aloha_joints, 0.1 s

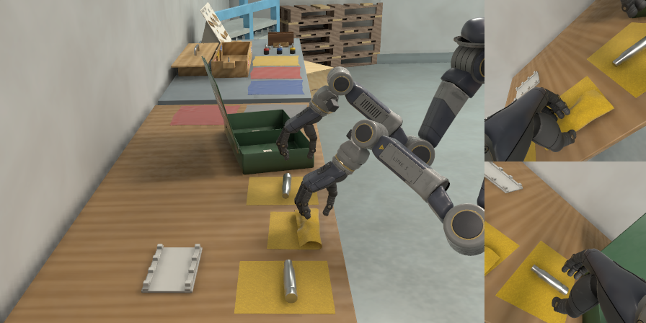R joints -23 42 16 92 -15 -95 1, 575 -116 952, -1 0 -100, 100 0 -1, 50, tips 15 14 124, 21 79 126, 4 79 125, -12 80 122, -28 81 109. L joints 34 46 -67 100 19 -85 41, 536 113 895, 2 0 -100, -100 3 -2, 29, tips 15 -25 124, 21 -69 125, 4 -69 125, -13 -69 122, -28 -71 109. Torso joints 565. Base. Camera 621 1350 1542, 7 -92 -38, -100 -6 -4
[0.587, 0.796, -1.175, 1.748, 0.337, -1.480, 0.723, 0.30, 0.015, -0.025, 0.124, 0.021, -0.069, 0.125, 0.004, -0.069, 0.125, -0.013, -0.069, 0.122, -0.028, -0.071, 0.109, -0.407, 0.725, 0.285, 1.606, -0.264, -1.652, 0.019, 0.52, 0.015, 0.014, 0.124, 0.021, 0.079, 0.126, 0.004, 0.079, 0.125, -0.012, 0.080, 0.122, -0.028, 0.081, 0.109, 0.565, 0.000, 0.000, 0.000]

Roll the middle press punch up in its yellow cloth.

[0.593, 0.797, -1.184, 1.752, 0.338, -1.479, 0.729, 0.30, 0.015, -0.025, 0.124, 0.021, -0.068, 0.125, 0.004, -0.070, 0.126, -0.013, -0.069, 0.122, -0.028, -0.072, 0.109, -0.407, 0.726, 0.285, 1.606, -0.264, -1.653, 0.019, 0.52, 0.015, 0.015, 0.124, 0.021, 0.079, 0.126, 0.004, 0.079, 0.125, -0.012, 0.080, 0.122, -0.027, 0.081, 0.109, 0.564, 0.000, 0.000, 0.000]
